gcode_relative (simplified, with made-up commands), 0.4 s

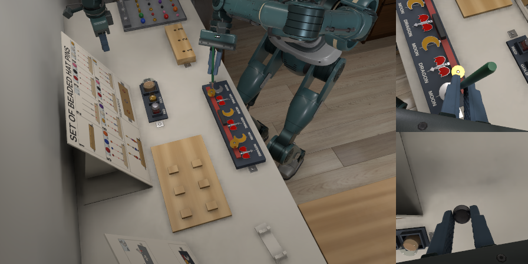R 565 -390 118, 1 0 -100, -40 -91 0, 24. L 400 -38 103, 53 26 -80, 45 -89 1, 7. Base. Camera 1024 535 843, -43 -45 -78, -70 72 -3

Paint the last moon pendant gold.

T1 G91 G1 X0.0 Y0.0 Z0.0 A0.0 B0.0 C0.0 S17.7
T2 G91 G1 X1.5 Y12.9 Z0.0 A0.0 B0.0 C0.0 S0.5
